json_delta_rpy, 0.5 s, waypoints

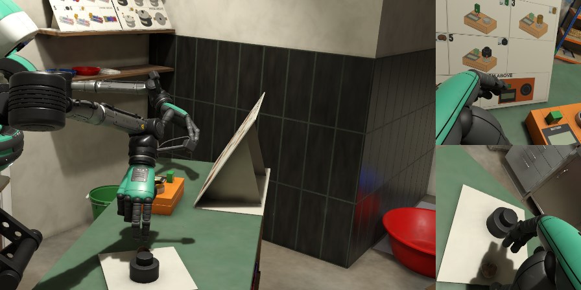R 461 -235 69, 0 0 -100, -10 -100 0, 50, tips 15 14 124, 23 79 125, 6 80 125, -10 40 66, -21 39 60. L 523 264 141, -16 -75 -64, -98 21 0, 96, tips 15 12 123, 21 -106 124, 4 -106 125, -13 -107 122, -28 -104 102. Base. Camera 510 -1332 572, 9 96 -27, 100 -8 6

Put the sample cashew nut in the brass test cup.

{"right": {"position": {"x": -0.8, "y": -0.3, "z": -22.5}, "grip": 0.41, "thumb": {"thumb_x": 0.0, "thumb_y": 5.0, "thumb_z": 0.0}, "index": {"index_x": 0.0, "index_y": -5.0, "index_z": 0.0}, "middle": {"middle_x": 0.0, "middle_y": -5.9, "middle_z": 0.0}, "little": {"little_x": 0.3, "little_y": 0.1, "little_z": 0.0}}}
